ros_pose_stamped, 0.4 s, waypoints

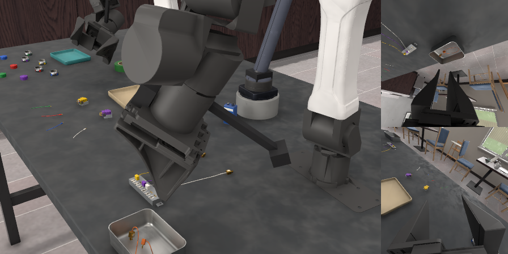R 300 -369 119, 73 60 -33, 67 -55 50, 75. L 391 347 114, 38 -35 -85, 64 77 -4, 22. Camera 575 760 417, -42 -80 -44, -88 47 -1
right_pose: {position: {x: 0.2997, y: -0.3693, z: 0.1187}, orientation: {x: -0.664, y: -0.474, z: -0.577, w: 0.036}}
right_gripper: {position: 0.0750}
left_pose: {position: {x: 0.3915, y: 0.3468, z: 0.1140}, orientation: {x: 0.322, y: 0.908, z: -0.108, w: 0.247}}
left_gripper: {position: 0.0218}

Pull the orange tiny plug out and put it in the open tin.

right_pose: {position: {x: 0.2997, y: -0.3692, z: 0.1187}, orientation: {x: -0.664, y: -0.475, z: -0.577, w: 0.036}}
left_pose: {position: {x: 0.3849, y: 0.3508, z: 0.1236}, orientation: {x: 0.322, y: 0.908, z: -0.110, w: 0.245}}
